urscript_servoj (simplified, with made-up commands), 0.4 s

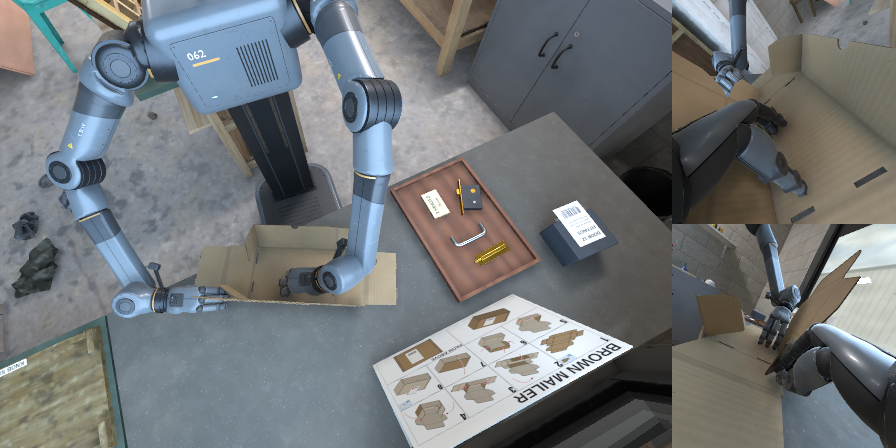R joints 21 58 -55 64 -15 63 66, 509 -243 827, 5 64 -77, 38 70 60, 0, tips 15 42 122, 24 52 125, 6 52 125, -13 52 121. L joints 89 21 -140 60 17 47 54, 552 -13 817, 1 -2 -100, 37 93 -2, 86, tips 16 5 124, 28 -99 125, 6 -96 124, -17 -100 121. Torso joints 693. Base. Camera 770 68 1690, -38 5 -92, 30 95 -7
right: servoj([0.3656, 1.0074, -0.9571, 1.1140, -0.2627, 1.1060, 1.1522])
right: rq_move(255)
right: set_thumb([0.015, 0.042, 0.122])
right: set_index([0.024, 0.052, 0.125])
right: set_middle([0.006, 0.052, 0.125])
right: set_ring([-0.013, 0.052, 0.121])
left: servoj([1.5620, 0.3729, -2.4403, 1.0428, 0.2883, 0.8281, 0.9490])
left: rq_move(26)
left: set_thumb([0.016, 0.005, 0.124])
left: set_index([0.028, -0.099, 0.125])
left: set_middle([0.006, -0.096, 0.124])
left: set_ring([-0.017, -0.100, 0.121])
set_torso([0.693])
set_base([0.000, 0.000, 0.0000])

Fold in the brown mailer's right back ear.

right: servoj([0.2120, 1.0639, -0.8799, 1.4090, -0.2962, 0.9010, 1.0656])
right: set_thumb([0.016, 0.043, 0.122])
right: set_index([0.024, 0.051, 0.125])
right: set_middle([0.006, 0.050, 0.124])
left: servoj([1.5350, 0.3515, -2.4519, 1.0062, 0.2890, 0.8420, 0.9470])
left: rq_move(21)
left: set_thumb([0.017, 0.005, 0.124])
left: set_index([0.028, -0.098, 0.126])
left: set_middle([0.006, -0.099, 0.125])
left: set_ring([-0.018, -0.100, 0.121])
set_base([0.000, 0.000, 0.0003])
